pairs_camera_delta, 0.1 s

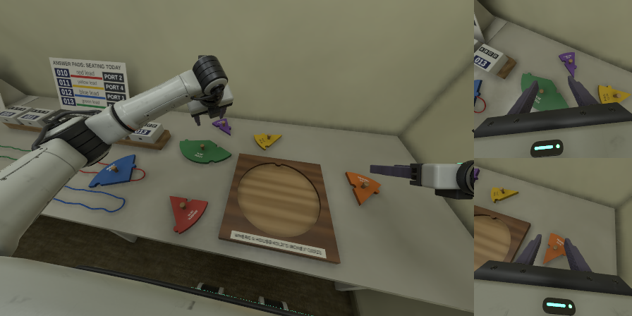R 437 33 459, 0 -2 100, 100 0 0, 60. L -104 -150 597, -18 11 98, 91 -35 21, 78. Base. Head 10 48. Camera 1290, 0 -67 -74

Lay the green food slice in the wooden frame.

R: position x=+0 y=+0 z=+0 | L: position x=-6 y=+17 z=+8 rotation rx=-1.5 ry=-6.1 rz=-6.0 grip=-4 | base forward=+0 left=+0 turn_left=+0.0
